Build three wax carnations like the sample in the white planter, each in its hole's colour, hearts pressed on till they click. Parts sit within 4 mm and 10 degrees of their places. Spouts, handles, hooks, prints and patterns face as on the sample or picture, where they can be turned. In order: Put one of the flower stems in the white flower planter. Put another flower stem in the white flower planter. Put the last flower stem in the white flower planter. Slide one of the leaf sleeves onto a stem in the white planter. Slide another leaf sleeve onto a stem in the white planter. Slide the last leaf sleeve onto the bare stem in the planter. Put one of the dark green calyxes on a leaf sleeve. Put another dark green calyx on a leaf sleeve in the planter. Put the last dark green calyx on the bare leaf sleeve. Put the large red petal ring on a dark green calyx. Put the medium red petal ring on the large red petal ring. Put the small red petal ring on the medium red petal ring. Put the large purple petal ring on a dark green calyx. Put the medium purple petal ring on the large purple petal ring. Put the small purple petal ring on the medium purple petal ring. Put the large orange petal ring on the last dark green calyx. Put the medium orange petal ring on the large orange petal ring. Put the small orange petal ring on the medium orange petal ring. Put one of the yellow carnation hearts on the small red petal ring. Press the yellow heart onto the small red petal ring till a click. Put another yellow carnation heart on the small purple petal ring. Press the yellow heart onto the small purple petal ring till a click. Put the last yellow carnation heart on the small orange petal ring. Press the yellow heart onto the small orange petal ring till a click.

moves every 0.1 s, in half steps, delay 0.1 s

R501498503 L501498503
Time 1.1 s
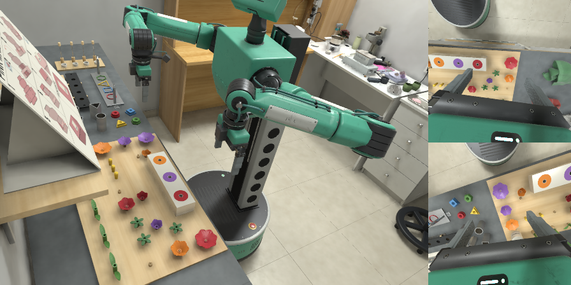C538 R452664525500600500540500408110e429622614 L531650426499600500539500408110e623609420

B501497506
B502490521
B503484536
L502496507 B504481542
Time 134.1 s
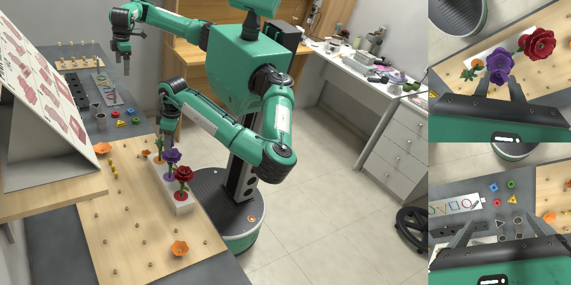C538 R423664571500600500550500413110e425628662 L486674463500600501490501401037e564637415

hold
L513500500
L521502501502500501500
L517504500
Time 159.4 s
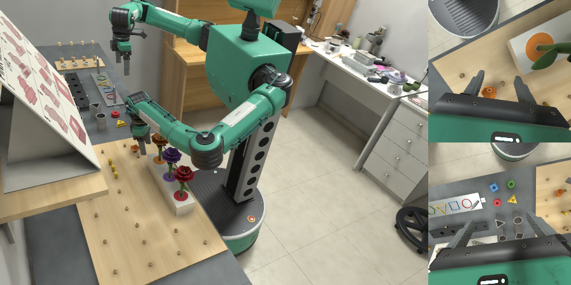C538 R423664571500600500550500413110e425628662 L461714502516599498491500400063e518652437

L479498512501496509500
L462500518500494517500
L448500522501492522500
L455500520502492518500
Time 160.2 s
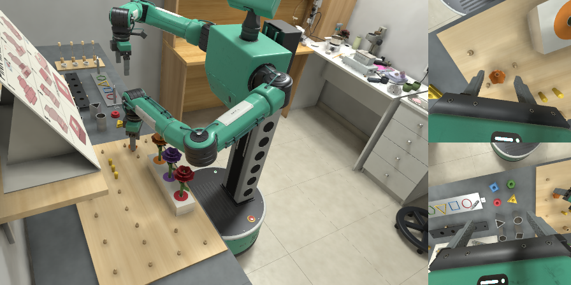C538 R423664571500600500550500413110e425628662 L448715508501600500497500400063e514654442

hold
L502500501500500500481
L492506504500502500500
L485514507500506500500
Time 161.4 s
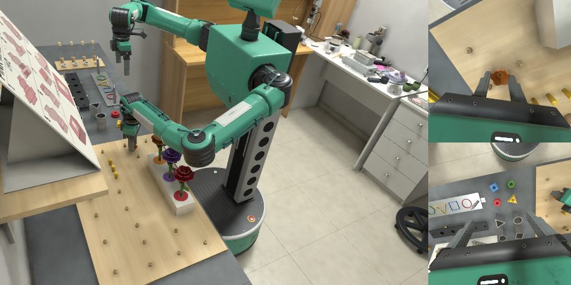C538 R423664571500600500550500413110e425628662 L446720509500600500495500400037e512657444

hold
L503494499e498492499
L503482499
L502462501499496502500
L504432501500490500500
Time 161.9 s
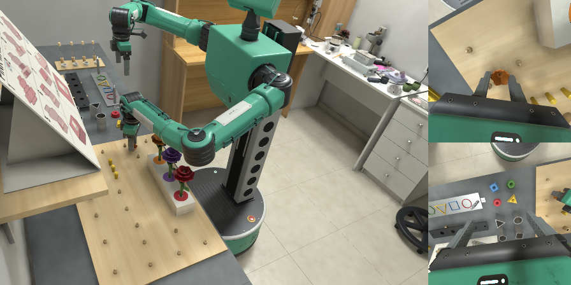C538 R423664571500600500550500413110e425628662 L446718508500600500495500400037e512655444

L505402498500482500500
L512386489500474500500e503444486
L524382479500468500500e515436476
L541388463500466500500
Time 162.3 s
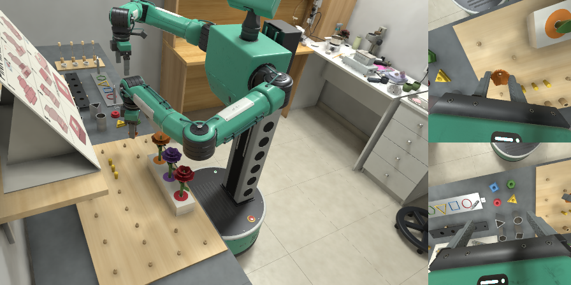C538 R423664571500600500550500413110e425628662 L446702508500600500505500400037e512646441

L555400452500464500500
L570416440500466500500
L580434431501468498500
L583456428501472498500
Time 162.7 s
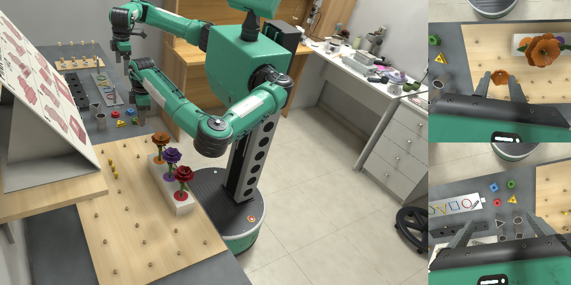C538 R423664571500600500550500413110e425628662 L458677498499600500534500406037e523635432

L577478434500478500500
L552504455501488498500
L524522479501496498500
L508520494
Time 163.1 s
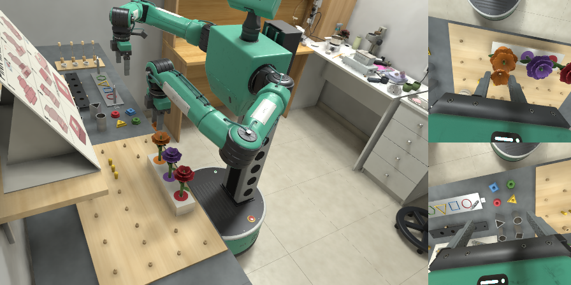C538 R424664571500600500550500413110e425628662 L473671485499600500549501413037e540634422

hold
hold
hold
L511500506500498500500e500494500
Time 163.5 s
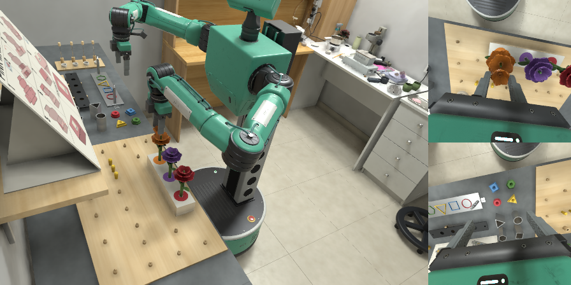C538 R423664571500600500550500413110e425628662 L474674484500600500550500413037e542635422

L518504510
L514506507
L509508503
L506510502
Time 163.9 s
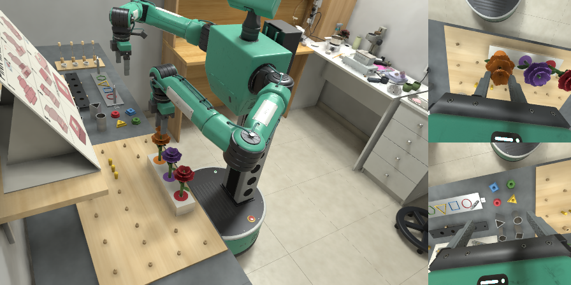C538 R424664571500600500550500413110e425628662 L476675485500600500550500414037e543634421

L504514501
L502516501
L502514501
L502512501
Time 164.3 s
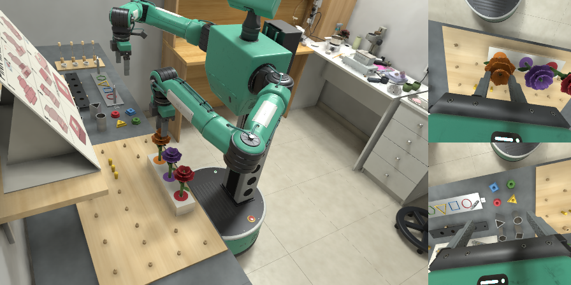C538 R423664571500600500550500413110e425628662 L477678485500600500550500414037e543636421

L504510501
hold
hold
hold
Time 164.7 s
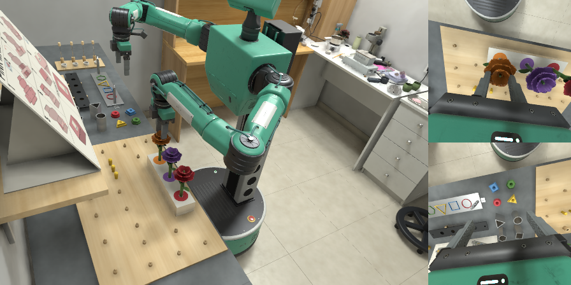C538 R423664571500600500550500413110e425628662 L477680486500600500550500414037e543637421

L502498501501500498511
hold
hold
hold
L501488498
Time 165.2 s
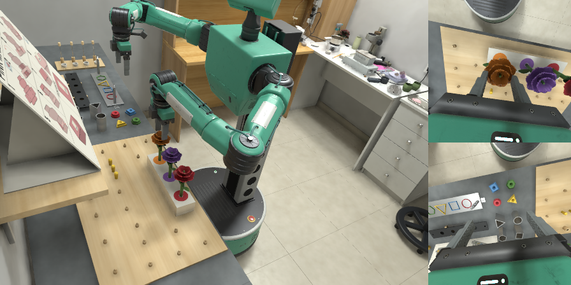C538 R423664571500600500550500413110e425628662 L477680486501600501550500414048e543637421

L499472497
L481474489
L446492472
L422526462499500502500
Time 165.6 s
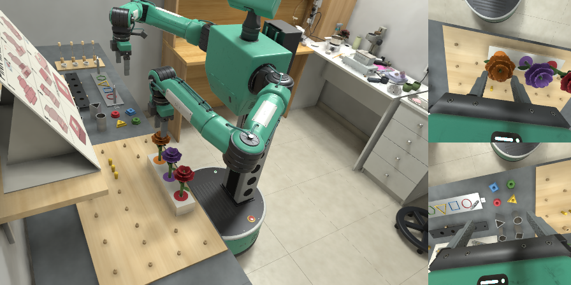C538 R424664571500600500550500413110e425628662 L476677485501600501550500414048e542636421

L412562456e467524516
L412584454
L414590455
L421592459
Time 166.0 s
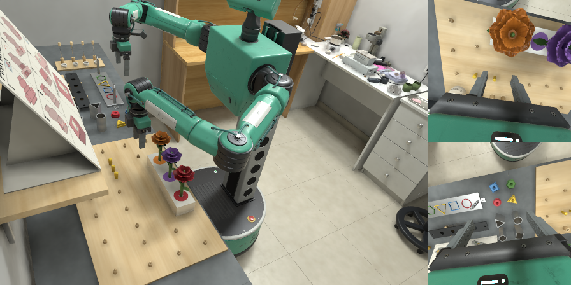C538 R423664571500600500550500413110e425628662 L456688475501600501550500414048e535640425

L430596465
L452586474497502501500
L475562487e483526517
L491534495e493510508
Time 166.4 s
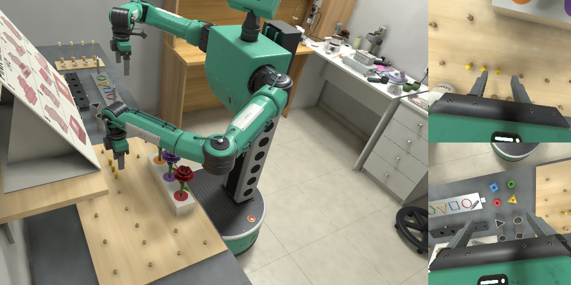C538 R423664571500600500550500413110e425628662 L442706467501600501550500414048e526650431

L500514500
hold
hold
hold
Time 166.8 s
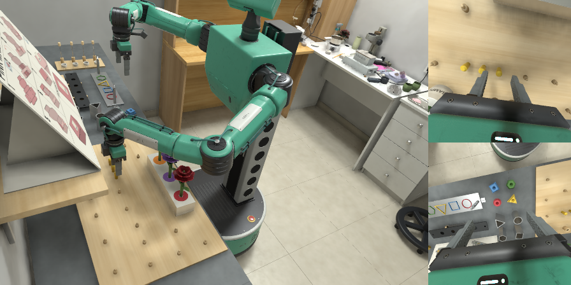C538 R424664571500600500550500413110e425628662 L439713466501600500550500413048e526651432

L502498501499500502474
hold
hold
hold
L503506499
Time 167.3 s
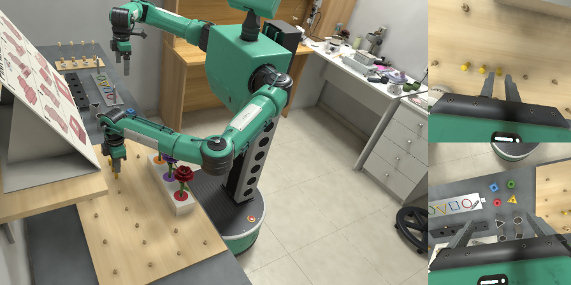C538 R423664571500600500550500413110e425628662 L439713466500600499550500413022e526651432

L499520497
L498530499
L500530500
L503520499
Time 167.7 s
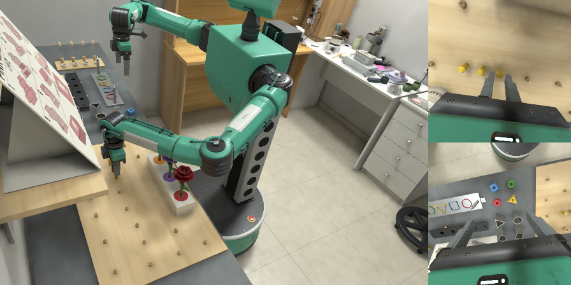C538 R423664571500600500550500413110e425628662 L439717466500600499550500413022e525653432

L503508499
hold
L502498501
hold
L502498501500500500490
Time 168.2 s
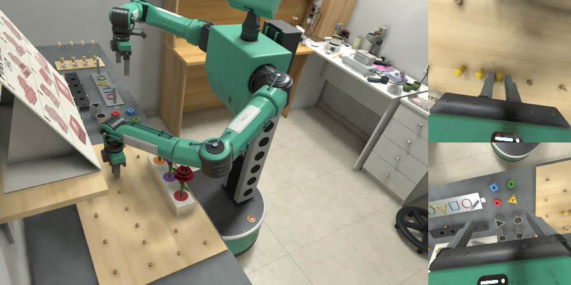C538 R423664571500600500550500413110e425628662 L439720466500600499550500413022e525655433

hold
hold
hold
L503488499
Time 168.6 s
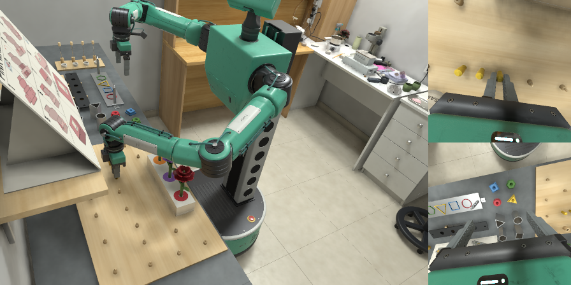C538 R423664571500600500550500413110e425628662 L439720466500600499550500413014e525655433

L504474499
L517454493
L542434483
L567422473e559464459
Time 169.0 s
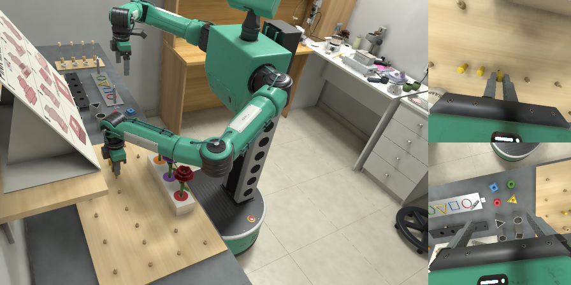C538 R423664571500600500550500413110e425628662 L440715465500600499550499413014e527652431

L585422462e574458454
L595426459
L597428460
L595426459
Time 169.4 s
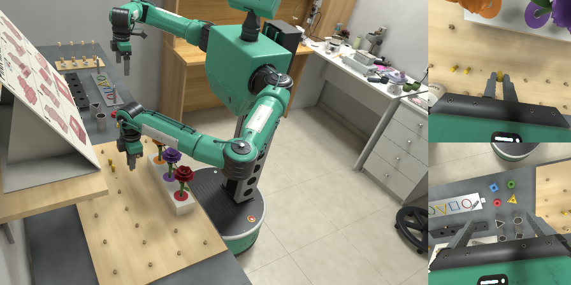C538 R424664571500600500550500413110e425628662 L457698458499600499550500413014e543644421

L597426460
L597424460
L597426460e593466484
L595436459
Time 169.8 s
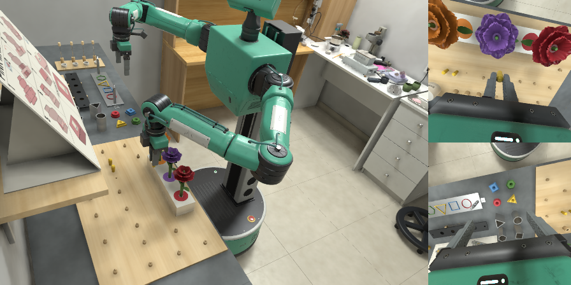C538 R424664571500600500550500413110e425628662 L478682449499600499550500413014e565638415

L594450461
L576476470
L545506482
L517518493
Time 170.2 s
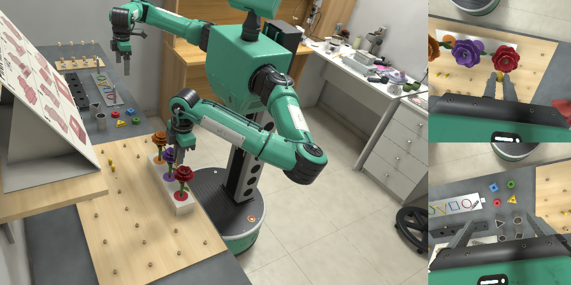C538 R424664571500600500550500413110e425628662 L498671441499600499550500413014e585633414

L504510499
hold
hold
hold
